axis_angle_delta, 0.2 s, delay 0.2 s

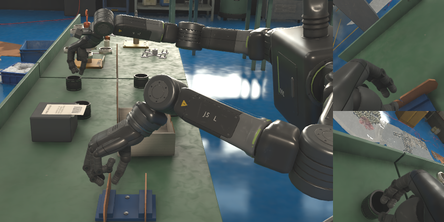R 712 -482 76, 5 -4 -100, 77 -64 7, 13, tips 15 33 125, 24 61 125, 7 61 125, -10 40 66, -21 39 59. L 584 295 78, 6 0 -100, -100 6 -6, 13, tips 15 -32 124, 24 -60 125, 6 -61 125, -10 -40 66, -21 -39 60. Base. Camera 552 1104 548, -10 -92 -37, -100 9 3

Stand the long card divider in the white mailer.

right position: 0.0 0.0 0.0; gripper: 1.3; thumb: 0.0 0.0 0.0; index: 0.0 0.0 0.0; middle: 0.0 0.0 0.0; ring: 0.0 0.0 0.0; little: 0.0 0.0 0.0
left position: 0.2 0.1 -2.0; gripper: 1.3; index: 0.0 0.0 0.0; middle: 0.0 0.0 0.0; ring: 0.0 0.0 0.0; little: 0.0 0.0 0.0
base: 0.0 0.0 0.0
